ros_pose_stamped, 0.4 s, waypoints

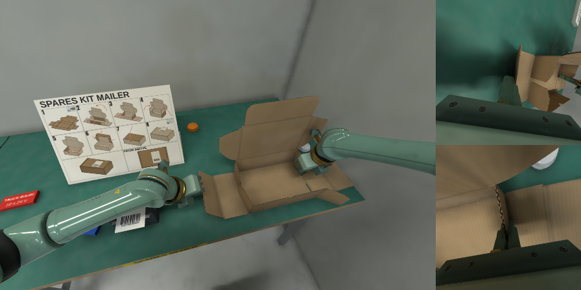R 528 -313 826, 23 6 -97, 24 -97 0, 3. L 431 54 851, 39 -46 -80, 11 -83 54, 0. Base. Head 0 47. Camera 143 1 1380, 68 0 -73, 0 -100 0
right_pose: {position: {x: 0.5278, y: -0.3129, z: 0.8259}, orientation: {x: -0.986, y: -0.121, z: -0.118, w: 0.014}}
right_gripper: {position: 0.0030}
left_pose: {position: {x: 0.4306, y: 0.0542, z: 0.8506}, orientation: {x: 0.941, y: 0.111, z: 0.178, w: 0.266}}
left_gripper: {position: 0.0000}
base: {forward: 0.0000, left: 0.0000, turn_left: 0.000}
head: {pan: 0.001, tilt: 0.819}

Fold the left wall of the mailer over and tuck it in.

right_pose: {position: {x: 0.5263, y: -0.3107, z: 0.8222}, orientation: {x: -0.986, y: -0.129, z: -0.109, w: 0.014}}
right_gripper: {position: 0.0000}
left_pose: {position: {x: 0.4516, y: -0.0079, z: 0.8949}, orientation: {x: 0.959, y: 0.111, z: 0.187, w: 0.183}}
base: {forward: -0.0001, left: 0.0001, turn_left: 0.001}
head: {pan: 0.001, tilt: 0.821}
